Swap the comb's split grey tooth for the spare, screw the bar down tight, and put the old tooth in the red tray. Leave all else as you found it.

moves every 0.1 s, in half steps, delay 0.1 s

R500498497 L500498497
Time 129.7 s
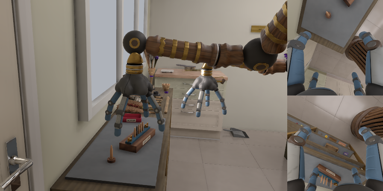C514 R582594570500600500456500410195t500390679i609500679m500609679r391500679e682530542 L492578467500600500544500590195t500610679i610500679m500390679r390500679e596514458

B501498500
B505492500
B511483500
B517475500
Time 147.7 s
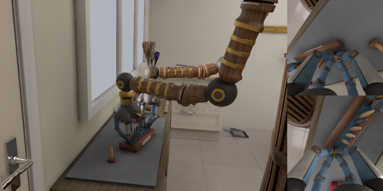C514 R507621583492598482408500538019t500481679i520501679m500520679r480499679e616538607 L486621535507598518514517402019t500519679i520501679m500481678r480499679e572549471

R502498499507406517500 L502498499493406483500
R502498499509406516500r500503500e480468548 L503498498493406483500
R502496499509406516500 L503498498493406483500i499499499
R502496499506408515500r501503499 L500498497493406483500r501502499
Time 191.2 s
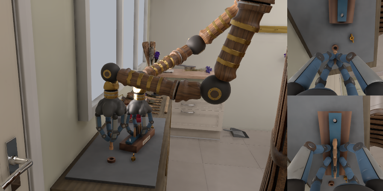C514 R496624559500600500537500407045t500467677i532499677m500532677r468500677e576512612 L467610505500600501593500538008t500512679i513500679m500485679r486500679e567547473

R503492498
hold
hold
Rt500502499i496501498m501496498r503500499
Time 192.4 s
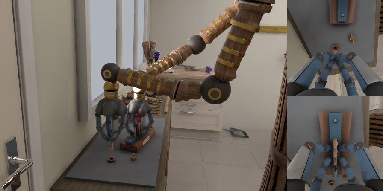C514 R497625559500600500537500407049t500465678i534499677m499535677r466500677e576513612 L467610505500600501593500538008t500512679i513500679m500485679r486500679e567547473

Rt500496501i505500501r496500501
Rt500496501m500504501r496500501
Ri503501501r496500502
Rr497500501
R503502500
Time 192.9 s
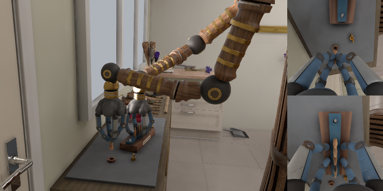C514 R497625559500600500537500407059t500461679i539500678m500539678r461500678e576513612 L467610505500600501593500538008t500512679i513500679m500485679r486500679e567547473

R501506502t500499500
R500506500i501500500
R502504499
R503504500
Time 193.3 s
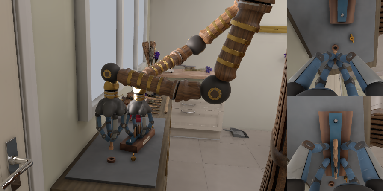C514 R496626559500600500537500407060t500460679i540500679m500540678r460500678e576513611 L467609505500600501593500538008t500512679i513500679m500485679r486500679e567547473

Rm500501500 Lt499495497i493500496m499512493r508499496
Rr499500501
Rm501501501
Rt500499501
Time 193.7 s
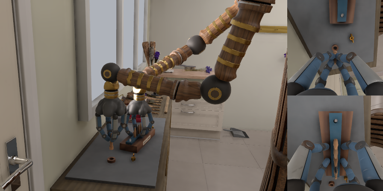C514 R496626559500600500537500407060t500460678i540500678m500540678r460500678e576513611 L467609505500600501593500538008t500513679i513500679m500486679r486500679e567547473

R504498499m501501501
R504496499i500500501m501502501r498499501
R503496498m500501500
R505498497r499500500e492494499
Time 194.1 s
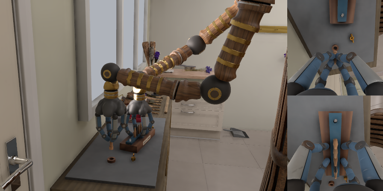C514 R496625559500600500537500407062t500459679i541500679m501541679r459500679e576513612 L467610505500600501593500538008t500513679i513500679m500486679r486500679e567547473

R505504497
R504508499r501501500
Ri500500499r501501500
Rt500507500i493500500m500494500r506501500
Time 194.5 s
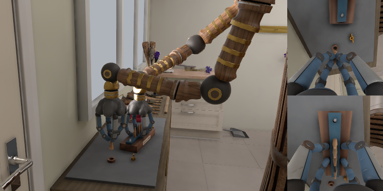C514 R497626559500600500537500407062t500459679i541500679m500541679r459500679e576512612 L467609505500600501593500538008t500513679i513500679m500486679r486500679e567548473

R503508500t500512500i488500500m500489500r512500500
Rt500513499i488500500m500488500r513500500
Rt500504499i498500500m500489500r507500500
Rt500503497i496499497m499497497r503501497
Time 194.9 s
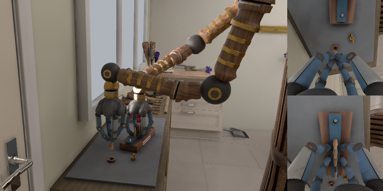C514 R497625559500600500537500407048t500467680i534500680m501534680r467499680e576512612 L467609505500600501593500538008t500513679i513500679m500486679r486500679e567547473

Rt500506496i490499494m499493495r506502495
Rt500509496i487499494m499491495r509503495
Ri488498495m499490496
Ri489496496m498491496r508503497
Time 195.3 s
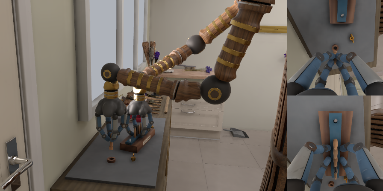C514 R496626559500600500538500407046t500467678i532502678m502533678r468499677e576512612 L467610505500600501593500538008t500513679i513500679m500486679r486500679e567548473

Ri490495496
hold
Ri490494496m496492497r507504497
hold
Rt500506498i492493497m495494498r505505498
Rt500505498i493493497m495495498r504505498
Rt500504499i494493498m495496499r503505499
Ri495494498m495497499
Rr503505499
R505502497t500503499
R505500497
R503496498i496495498m495498499r502504499
R503492498
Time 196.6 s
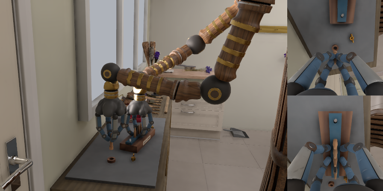C514 R497626559500600501538501407045t500467678i532502678m502533678r468499678e576512612 L467610505500600501593500538008t500513679i513500679m500486679r486500679e567548473

R502490499
R503488500i496495499
R503490500i496500499m501497499r503499499
R503492500
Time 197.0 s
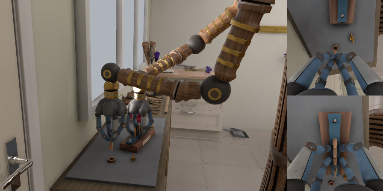C514 R497624558500600500537500407043t500470678i531499677m499532677r468501678e576512613 L467609505500600501593500538008t500513679i513500679m500486679r486500679e567548473

Ri497501499
hold
hold
R502484499t500499500i499500500m499500500r501501500
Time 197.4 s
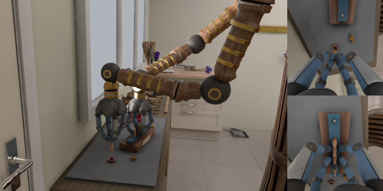C514 R497623559500600500537500407041t500470677i530500677m501531677r469499677e576512613 L467610505500600501593500538008t500513679i513500679m500486679r486500679e567548473

R502466499t500495501i505500501m499505501r496501501 Lt499494498i494499497r509500496
R500442500t500489502i511500502m499510502r490501502
R503428500500494500500t500489501i513500502m500511502r489500501
R503438500500470500500e486462525 Lt499494496m500511494
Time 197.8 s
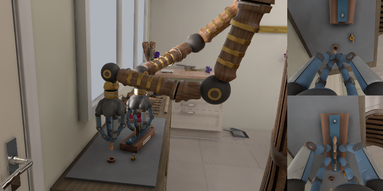C514 R497614558500600500538500407054t500463679i536500678m500537678r463500679e576508618 L467610505500600501593500538007t500513680i513500679m500486679r486500679e567548473

R503458500500442500500r496500500
R502478499500424500500m500502500
R503494498500418497500
R503498498500430497500
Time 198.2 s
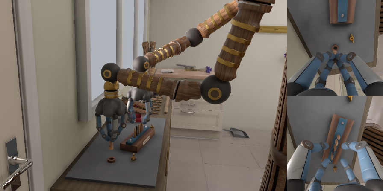C514 R497607559499600500575501434065t500458679i543500679m500542679r458500679e572500621 L467610505500600501593500538008t500513679i513500679m500486679r486500679e567547473

R503498500500448500500
R503498500498472501500
hold
R503498500500500500500
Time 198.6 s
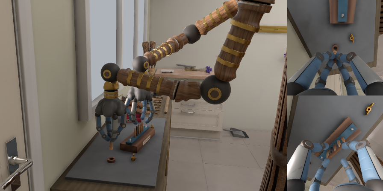C514 R497607558500600500592500462065t500458679i543500679m500543679r458500679e571498622 L467610505500600501593500538008t500513679i513500679m500486679r486500679e567547473

hold
Rt500499500i501500500r499500500
Rt500490503i515500504m500510503r485500504
Rt500473506i543500505m500531506r452500505
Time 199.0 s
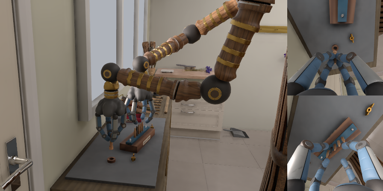C514 R497607558500600500592500461069t500455679i546500680m500544679r455500680e571498622 L467610505500600501593500538008t500513679i513500679m500486679r486500679e567547473

Rt500451504i572500495m500551503r422500494
Rt500448498i577500483m500555497r416500478
Rt500463495i555500481m500540494r441500474
Rt500479495i528500485
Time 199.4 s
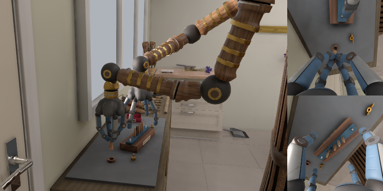C514 R497607559500600500592500461172t500404683i620500675m500596682r373500672e571498622 L467610505500600501593500538008t500513679i513500679m500486679r486500679e567547473

Rt500489497i515500489r489500491
Ri511500491 Lt499494497m498511494r509500495
Rt500498500i512500489
Rt500507500i508500493m500498500
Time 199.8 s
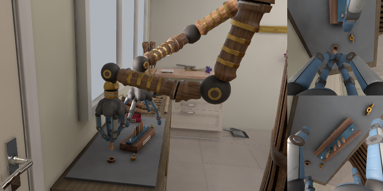C514 R497607559500600500592500461195t500388679i640500663m500609679r356500660e571498622 L467610505500600501593500538008t500513679i513500679m500486679r486500679e567547473

Rt500515500m500492500
Rm500488500
Rt500509500m500489500
Rt500506500m500489500
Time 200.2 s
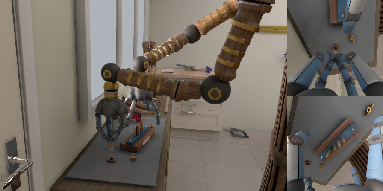C514 R497607559500600500592500461174t500403679i643500661m500598679r354500658e571498622 L467610505500600501593500538008t500513679i513500679m500486679r486500679e567547473

Rt500505500m500489500
Rt500505500m500489500
Rt500506500m500489500
Rt500507500m500489500
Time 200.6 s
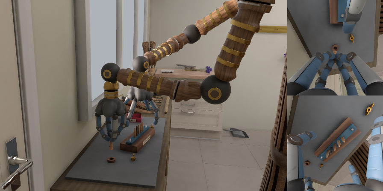C514 R497607559500600500592500461155t500410679i643500661m500585679r354500658e571498622 L467610505500600501593500538008t500513679i513500679m500486679r486500679e567547473

Rt500508500m500489500
Rt500508500m500489500
Rt500508500m500488500
Rt500508500m500488500
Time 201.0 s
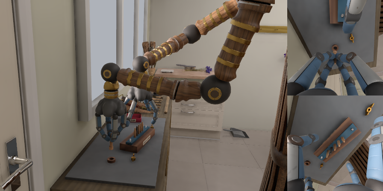C514 R497607559500600500592500461135t500419679i643500660m500574679r354500658e571498622 L467610505500600501593500538008t500513679i513500679m500486679r486500679e567547473

Rt500508500m500488500
Rt500508500m500488500
Rt500508500m500488500
Rt500511500m500487500
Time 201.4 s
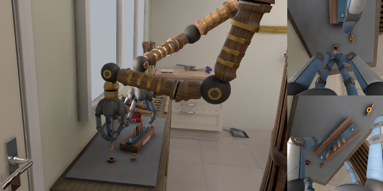C514 R497607559500600500592500461107t500430679i643500660m500558679r354500658e571498622 L467610505500600501593500538008t500513679i513500679m500486679r486500679e567547473

Rt500512500m500487499
Rt500512500m500487494
Rt500512500m500487489
Rt500512500m500489486
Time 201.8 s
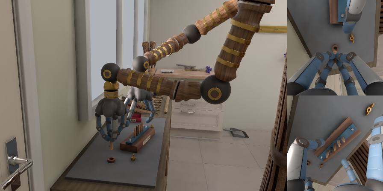C514 R497607559500600500592500461076t500445679i643500660m500541674r354500658e571498622 L467610505500600501593500538008t500513679i513500679m500486679r486500679e567547473

Rt500512496m500496494
Rt500513491m500497494
Rt500511489m500498497
Rt500508490
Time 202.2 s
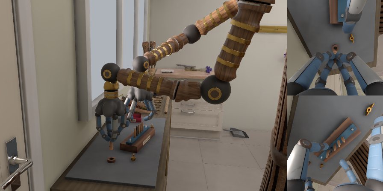C514 R497607559500600500592500461053t500461671i643500660m500534664r354500658e571498622 L467610505500600501593500538008t500513679i513500679m500486679r486500679e567547473

Rt500504493
Rt500502496
Rt500501498
Rt500501502m500497498
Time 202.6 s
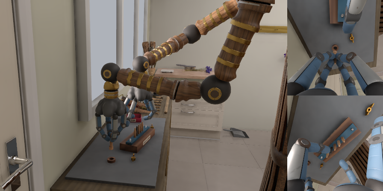C514 R497607559500600500592500461048t500466664i643500660m500534663r354500658e571498622 L467610505500600501593500538008t500513679i513500679m500486679r486500679e567547473

Rt500498503m500500499
Rt500501499
R503500500t500501498i504500496m500501501 Lt499494497i494500497m499510495
Rt500501497m500501501
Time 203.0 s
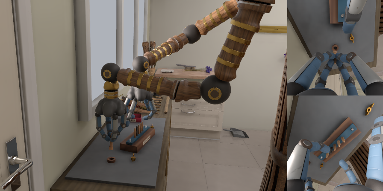C514 R497607559500600500592500461047t500466665i643500660m500533662r354500658e571498622 L467610505500600501593500538008t500513679i513500679m500486679r486500679e567547473

R502502499
R502502499t500500499i504500496
R502502499
R503502500e492496496
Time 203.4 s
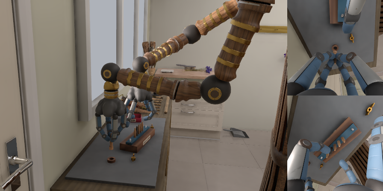C514 R497608559500600500592500461047t500466663i643500660m500534663r354500658e571498621 L467610505500600501593500538008t500513679i513500679m500486679r486500679e567547473

R503502500
R502502499
R503504498
R503504498
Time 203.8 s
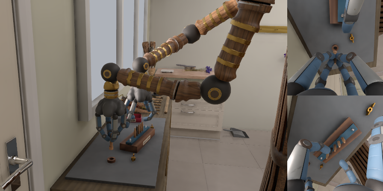C514 R497608559500600500592500461047t500466663i643500660m500534663r354500658e570498621 L467610505500600501593500538008t500513679i513500679m500486679r486500679e567547473

R503504500
R503506500
R503506500
R502504499
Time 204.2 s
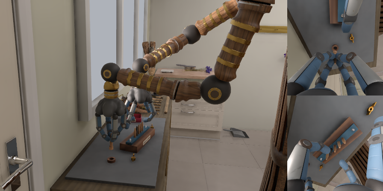C514 R497610559500600500592500461047t500466663i643500660m500534663r354500658e570499621 L467610505500600501593500538008t500513679i513500679m500486679r486500679e567547473

R502502499
R504502499
R504504499
hold
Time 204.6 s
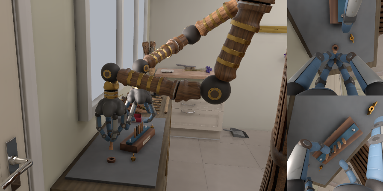C514 R497611559500600500592500461047t500466663i643500660m500534663r354500658e570499620 L467610505500600501593500538008t500513679i513500679m500486679r486500679e567547473

R502502499
hold
R503502500
hold
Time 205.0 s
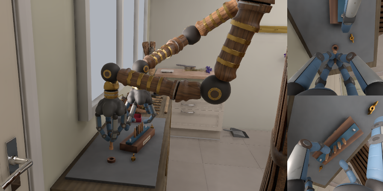C514 R497612558500600500592500461047t500466663i643500660m500534663r354500658e570499620 L467610505500600501593500538008t500513679i513500679m500486679r486500679e567547473

hold
hold
R502500499
hold
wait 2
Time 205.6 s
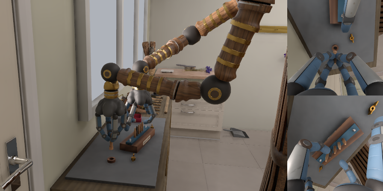C514 R497612559500600500592500461047t500466663i643500660m500534663r354500658e570500620 L467610505500600501593500538008t500513679i513500679m500486679r486500679e567547473

hold
R503512498500498500500
R503530498
R503544498
R503550500
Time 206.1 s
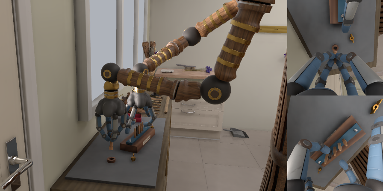C514 R497617558500600500592500462047t500466663i643500660m500534663r354500658e570501618 L467610505500600501593500538008t500513679i513500679m500486679r486500679e567547473

R503552500
R502548499
R503536500
R503526500
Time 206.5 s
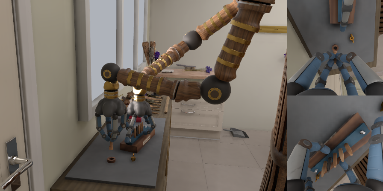C514 R497629558500600500592499462047t500466663i643500660m500534663r354500658e571507612 L467610505500600501593500538008t500513679i513500679m500486679r486500679e567547473

R503512500
hold
Rt500500501
Rt500502501i503500497m500498501
Rt500508501m500492501
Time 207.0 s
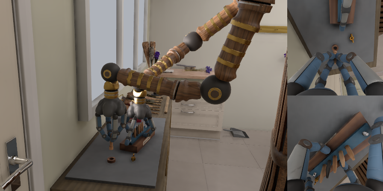C514 R497630558500600500592500462047t500467663i643500660m500533662r354500658e571508611 L467610505500600501593500538008t500513679i513500679m500486679r486500679e567547473

Rt500511500m500488500
Rt500509500m500488500
Rt500505500m500493500
Rt500501499i503500497m500498499
